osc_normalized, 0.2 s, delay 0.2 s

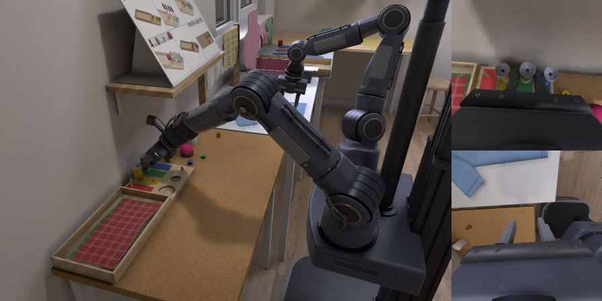R 344 -323 892, 9 0 -100, -99 -9 -9, 46. L 719 125 820, 73 6 -68, 8 -100 -1, 28. Base. Camera 104 907 1405, 33 -80 -50, -93 -37 -1

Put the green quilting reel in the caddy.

[0.000, 0.000, 0.000, 0.000, 0.000, 0.000, 0.17, 0.000, 0.004, -0.023, 0.000, 0.000, 0.000, 0.56, 0.000, 0.000, 0.000]
